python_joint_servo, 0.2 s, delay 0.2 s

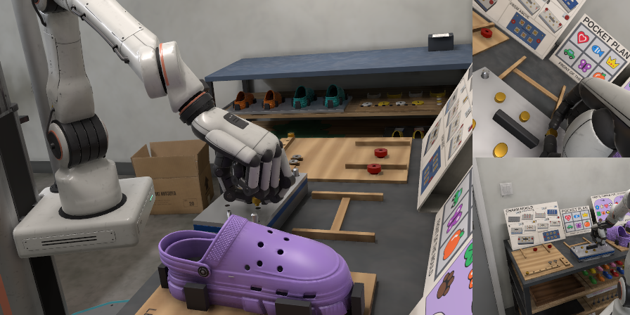R joints 50 3 115 24 38 -64, 478 -357 850, 0 1 -100, 94 -34 0, 2, tips 25 50 153, 26 81 156, 9 64 89, -15 60 80, -31 59 73. Torso joints 333. Base. Camera 481 -1199 1224, -3 95 -31, 99 0 -11
arm.servo_j([0.865, 0.059, 2.014, 0.425, 0.669, -1.116])
arm.gripper.move(0.002)
arm.move_thumb(0.025, 0.050, 0.153)
arm.move_index(0.026, 0.081, 0.156)
arm.move_middle(0.009, 0.064, 0.089)
arm.move_ring(-0.015, 0.060, 0.080)
arm.move_little(-0.031, 0.059, 0.073)
torso.move(0.333)
base.move(0.000, 0.000, 0.000)

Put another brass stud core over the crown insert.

arm.servo_j([0.868, 0.052, 2.041, 0.486, 0.633, -1.161])
arm.gripper.move(0.000)
arm.move_thumb(0.027, 0.065, 0.146)
arm.move_index(0.029, 0.066, 0.147)
arm.move_middle(0.010, 0.064, 0.089)
arm.move_little(-0.030, 0.059, 0.073)
